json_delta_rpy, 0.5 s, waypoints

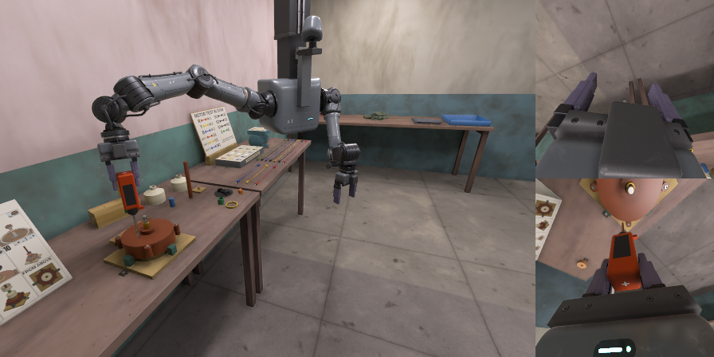R 351 -853 1097, 24 -3 -97, -2 100 -4, 46. L 462 -44 867, 0 0 -100, 7 -100 0, 94. Base. Camera 1132 -845 1374, -79 48 -38, 53 85 -3

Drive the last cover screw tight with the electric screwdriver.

{"right": {"position": {"x": -74.5, "y": -52.8, "z": 8.0}, "rotation": {"roll": 1.7, "pitch": 0.9, "yaw": -20.2}, "grip": 0.38}, "left": {"position": {"x": -0.1, "y": -0.1, "z": -0.3}}, "base": {"forward": -0.1, "left": 0.0, "turn_left": 0.0}}
